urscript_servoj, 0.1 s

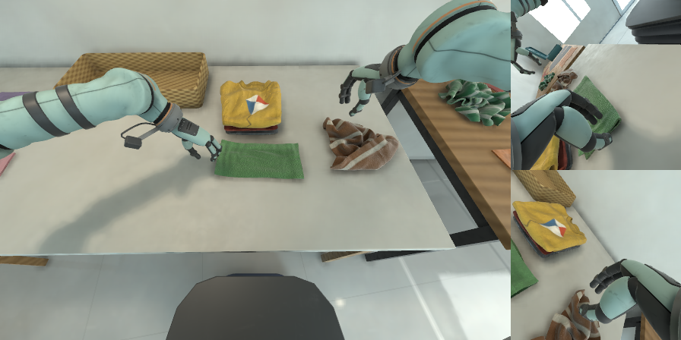R joints 98 83 -73 118 94 -74 75, 552 -219 173, 0 0 -100, 98 19 0, 29, tips 13 19 104, 18 61 105, 3 60 105. L joints 80 68 -66 108 131 -67 -28, 481 131 68, 0 0 -100, 8 100 0, 26, tips 13 -20 104, 17 -59 106, 3 -59 105. Torso joints 152. Base. Head 0 45. Camera 201 0 466, 51 0 -86, 0 -100 0
servoj([1.7064, 1.4425, -1.2712, 2.0580, 1.6375, -1.2957, 1.3026]) # right
rq_move(162) # right
set_thumb([0.013, 0.019, 0.104]) # right
set_index([0.018, 0.061, 0.105]) # right
set_middle([0.003, 0.060, 0.105]) # right
servoj([1.3895, 1.1900, -1.1492, 1.8802, 2.2777, -1.1637, -0.4945]) # left
rq_move(173) # left
set_thumb([0.013, -0.020, 0.104]) # left
set_index([0.017, -0.059, 0.106]) # left
set_middle([0.003, -0.059, 0.105]) # left
set_torso([0.152])
set_base([0.000, 0.000, 0.0000])
set_head([-0.0009, 0.7799])

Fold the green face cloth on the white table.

servoj([1.7061, 1.4420, -1.2713, 2.0571, 1.6374, -1.2954, 1.3020]) # right
rq_move(161) # right
set_middle([0.003, 0.061, 0.105]) # right
servoj([1.3936, 1.1688, -1.1540, 1.8578, 2.2681, -1.1613, -0.4877]) # left
rq_move(170) # left
set_thumb([0.013, -0.019, 0.105]) # left
set_middle([0.003, -0.059, 0.106]) # left
set_head([0.0009, 0.7791])
